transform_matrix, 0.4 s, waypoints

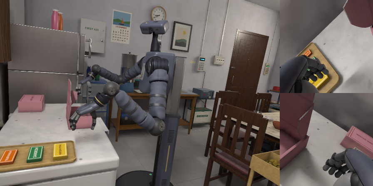R 519 -130 978, -12 22 -97, 88 47 -1, 49, tips 15 15 124, 21 79 126, 3 79 126, -13 79 122, -27 81 109. L 435 400 941, 5 -2 -100, -100 -8 -5, 65, tips 15 -7 124, 21 -88 125, 4 -87 125, -13 -88 122, -28 -90 109. Base. Camera 313 1218 1281, -15 -97 -19, -99 13 10
right matrix: -0.449 0.885 -0.124 0.519 0.857 0.466 0.219 -0.130 0.252 -0.008 -0.968 0.978; gripper: 0.049; thumb: 0.015 0.015 0.124; index: 0.021 0.079 0.126; middle: 0.003 0.079 0.126; ring: -0.013 0.079 0.122; little: -0.027 0.081 0.109
left matrix: 0.076 -0.996 0.048 0.435 -0.997 -0.077 -0.016 0.400 0.020 -0.046 -0.999 0.941; gripper: 0.065; thumb: 0.015 -0.007 0.124; index: 0.021 -0.088 0.125; middle: 0.004 -0.087 0.125; ring: -0.013 -0.088 0.122; little: -0.028 -0.090 0.109
base: 0.000 0.000 0.000

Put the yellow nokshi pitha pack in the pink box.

right middle: 0.004 0.079 0.125; little: -0.027 0.082 0.109
left matrix: 0.275 -0.961 0.006 0.443 -0.961 -0.275 -0.001 0.429 0.003 -0.006 -1.000 0.932; index: 0.021 -0.087 0.125
